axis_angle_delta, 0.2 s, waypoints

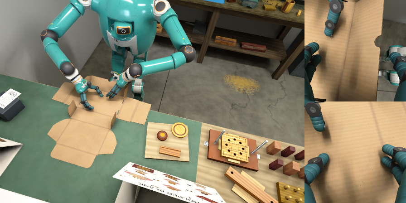R 560 -43 22, 20 61 -77, 97 -23 7, 91, tips 0 -54 145, 12 53 146, -12 54 147. L 452 26 48, -6 -62 -78, -99 -3 10, 120, tips 0 69 146, 12 -68 146, -12 -68 147. Base. Camera 1192 344 962, -60 -6 -80, -18 98 7

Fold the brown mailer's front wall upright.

right position: -0.2 -0.3 -2.3; rotation: -0.72 0.59 0.37 1.9; gripper: 7.6; thumb: 0.0 0.3 0.1; index: 0.0 0.0 0.0; middle: 0.0 -0.3 0.2
left position: 1.1 0.2 -0.5; rotation: 0.00 0.00 -1.00 2.3; gripper: 12.0; thumb: 0.0 0.0 0.0; index: 0.0 0.0 0.0; middle: 0.0 0.0 0.0
base: 0.0 0.0 0.0
